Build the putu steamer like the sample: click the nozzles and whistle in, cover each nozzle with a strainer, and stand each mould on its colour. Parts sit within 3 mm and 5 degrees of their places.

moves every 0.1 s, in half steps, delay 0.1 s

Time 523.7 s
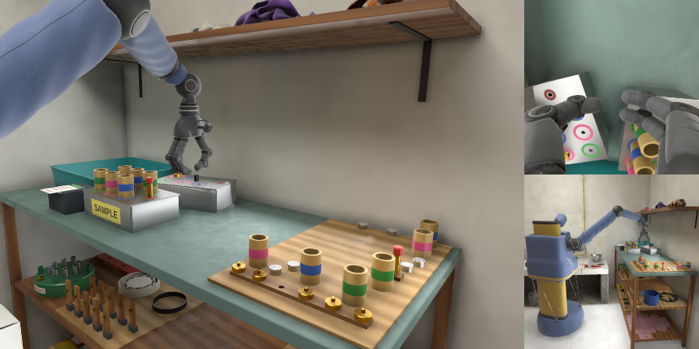C511 R445558537501600503439503421027t500474658i515524660m485524660e434460418

R540512400497522500500e563502430
R538512402497522500500e555500430
R538512402499524501500e552502427
R540512397499524501500e545498423
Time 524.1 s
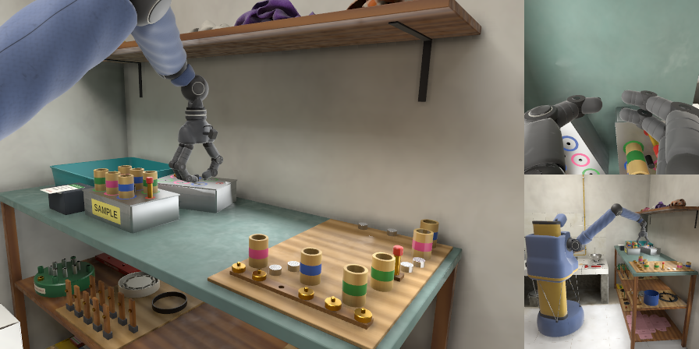C511 R455561514502600502425503434027t500474658i515524660m485524660e448458399

R541512396497524500500e542500423
R540512397497524500500e542506423
R540512397497524500500
R541512399497524500500
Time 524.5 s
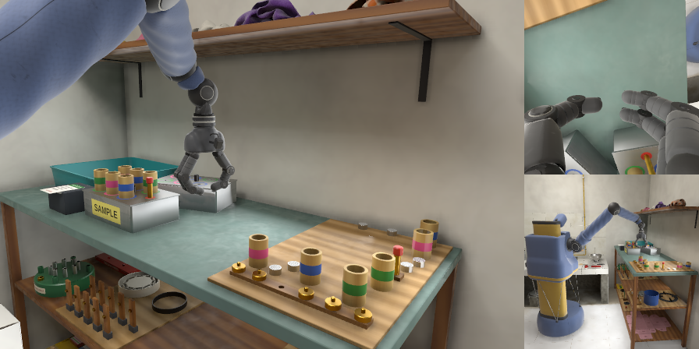C511 R464564492502600502415502448027t500474658i515524660m485524660e459457380

R540512397499524501500
R541512396499524501500
R541510396497524500500
R540512397499524499500
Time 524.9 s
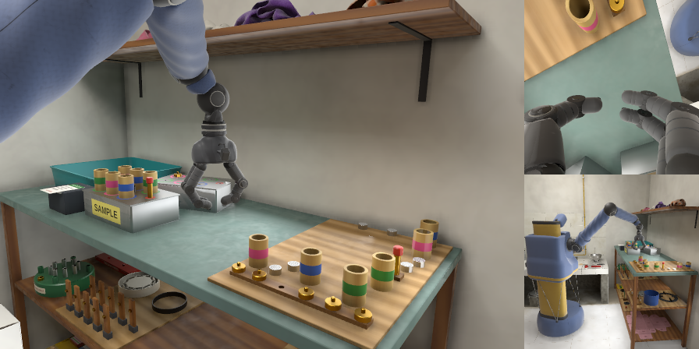C511 R473568471501600501407501464027t500474658i515524660m485524660e467460359

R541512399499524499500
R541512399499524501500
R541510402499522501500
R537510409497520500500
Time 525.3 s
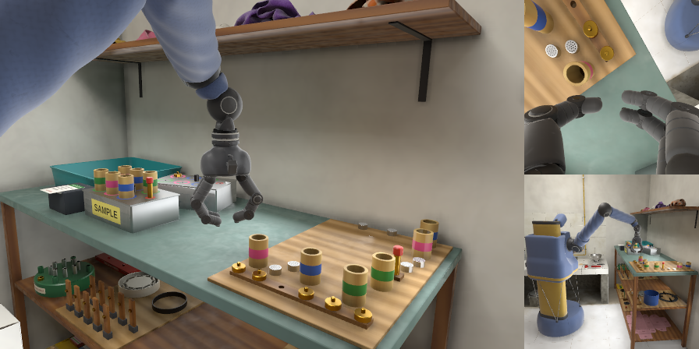C511 R481571449501600501402501481027t500474658i515524660m485524660e471462339

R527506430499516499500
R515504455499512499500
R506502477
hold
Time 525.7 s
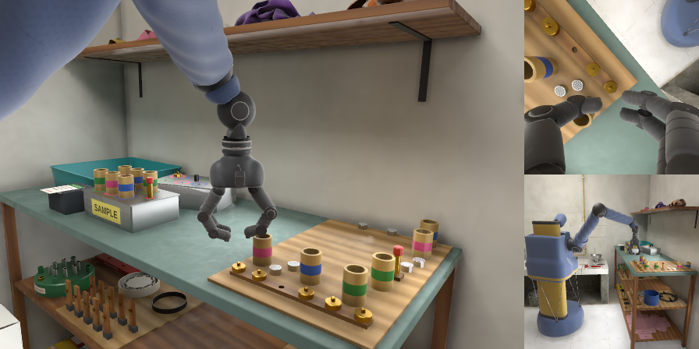C511 R488573434501600501400501493027t500474658i515524660m485524660e471464325

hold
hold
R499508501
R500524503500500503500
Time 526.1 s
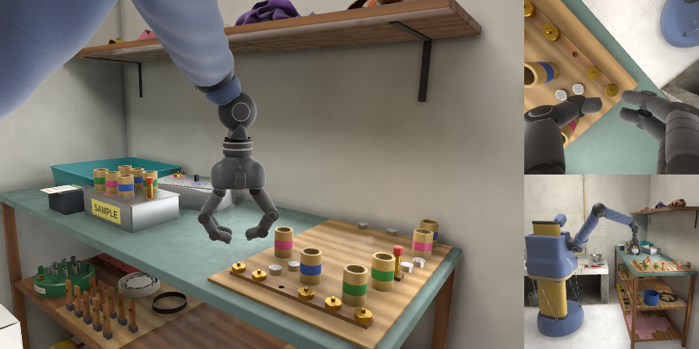C511 R488573433501600500400501494027t500474658i515524660m485524660e471464325

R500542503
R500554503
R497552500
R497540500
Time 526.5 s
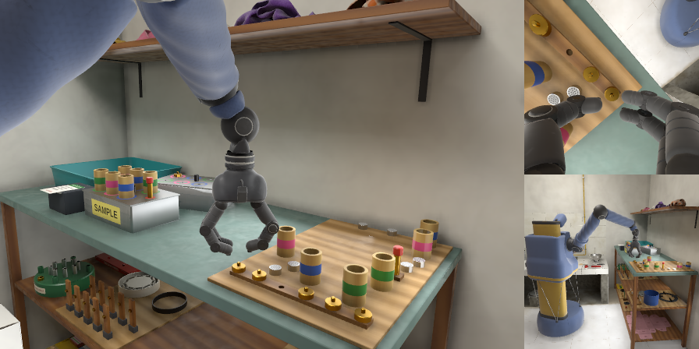C511 R488582433500600500400500494027t500474658i515524660m485524660e475468327

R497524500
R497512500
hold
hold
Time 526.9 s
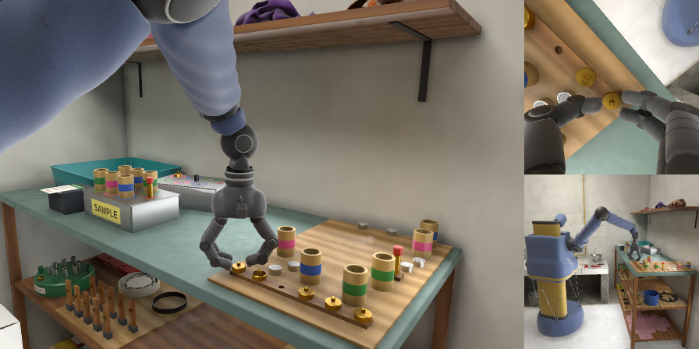C511 R488589433500600500400500494027t500474658i515524660m485524660e477471327

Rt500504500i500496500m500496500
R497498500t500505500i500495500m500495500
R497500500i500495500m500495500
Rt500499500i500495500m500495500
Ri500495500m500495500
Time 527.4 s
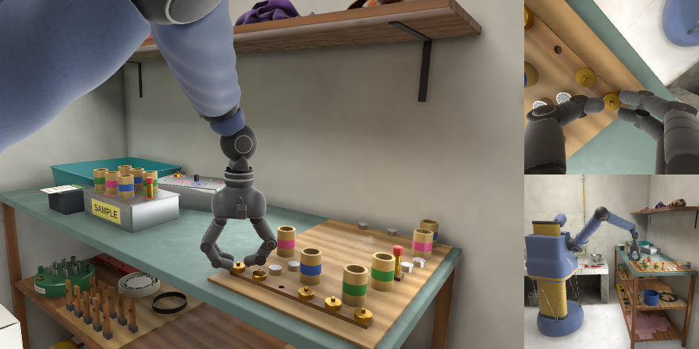C511 R488589433500600500400500494019t500478658i515519660m485520660e477471327

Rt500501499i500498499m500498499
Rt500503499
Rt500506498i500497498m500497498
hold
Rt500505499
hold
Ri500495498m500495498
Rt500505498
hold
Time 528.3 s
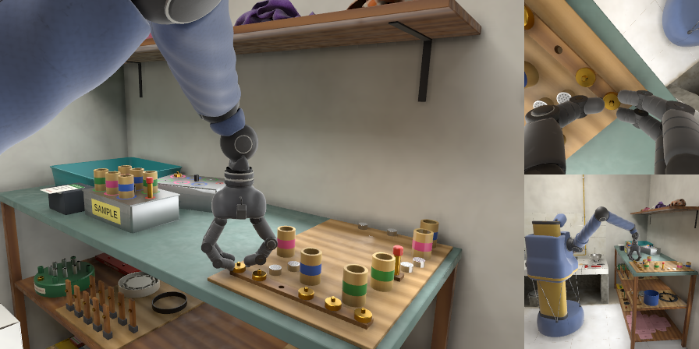C511 R488589433500600500400500494018t500478658i515518660m485519660e477471327

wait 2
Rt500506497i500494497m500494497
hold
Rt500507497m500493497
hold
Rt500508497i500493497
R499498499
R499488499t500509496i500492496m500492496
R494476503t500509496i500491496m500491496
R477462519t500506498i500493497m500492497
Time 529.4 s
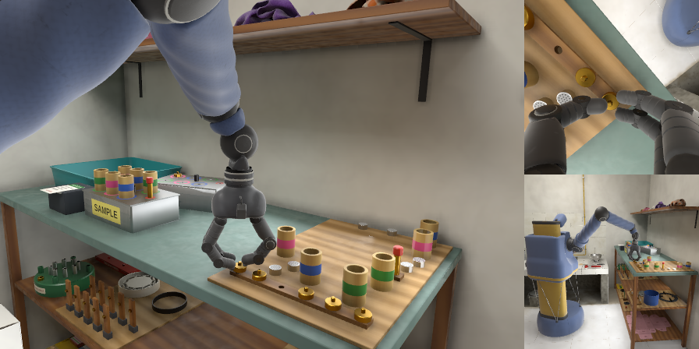C511 R488588433500600500400500494009t500483656i515515659m485516659e477471327

R454454539t500505499i500495499m500495499
R438458557t500497504i500501503m500501503
R455476543t500500505i500500504m500499504
R481492518t500501504i500499503m500499503
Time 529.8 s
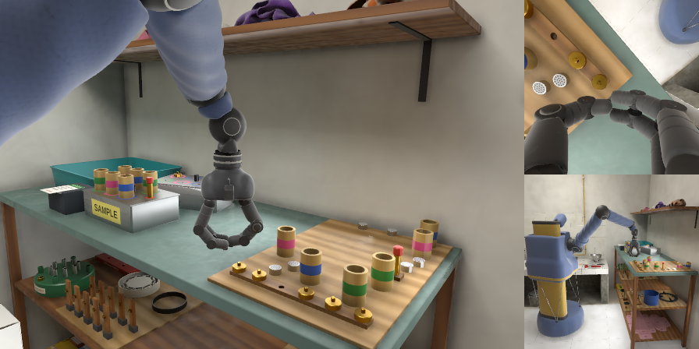C511 R480580441500600500400500494000t500489655i515508657m485508657e475467333

Rt500504501i500497501m500497501
R500496497t500502499i500498499m500498499
R500496497500500500500t500502498i500498499m500498499
R507498490t500496499i500504499m500504499
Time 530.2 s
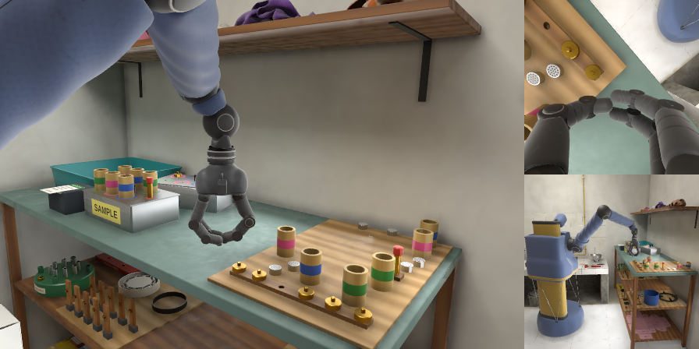C511 R478579443500600500400500494000t500490658i515507660m485507660e475467335

R516500482t500488501i500512501m500512501
R524500474t500484502i500517501m500517501
R527500471
R529500469t500494500
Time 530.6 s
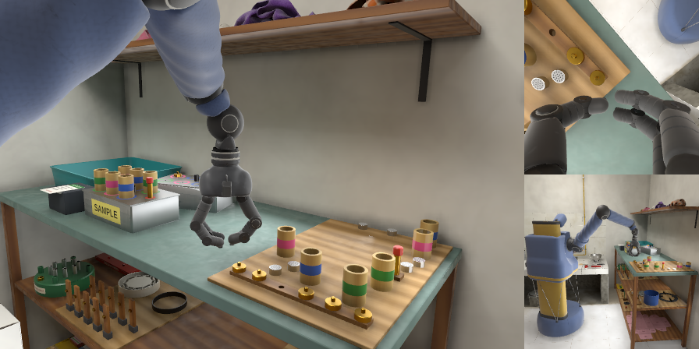C511 R482579440500600500400500494013t500481658i515516660m485516660e474467332

R527500474
R522500479
R513498485
hold
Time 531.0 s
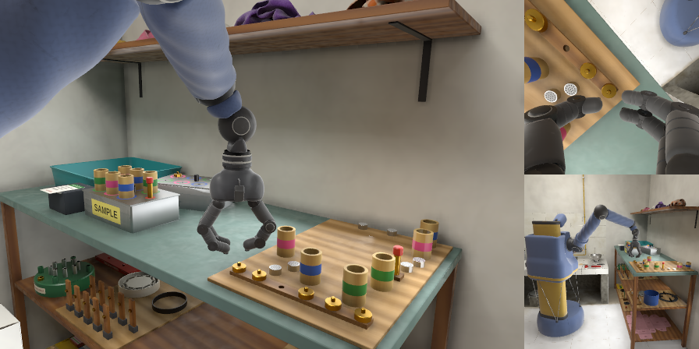C511 R487580434500600500400500494027t500475658i515524660m485524660e474467327

R501496496
R499498499
hold
hold
